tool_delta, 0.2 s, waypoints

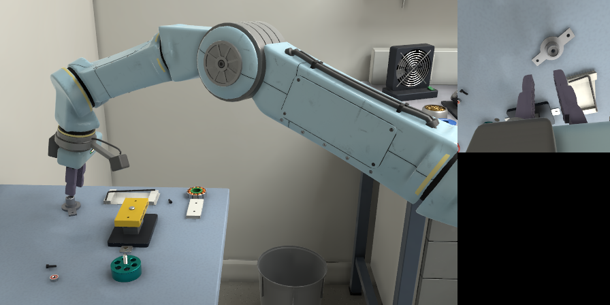R -289 441 867, -20 98 3, 16 0 99, 24. Base. Camera 502, 0 40 92, 100 1 0

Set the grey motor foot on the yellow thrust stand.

R510511511498507508500 B500500500
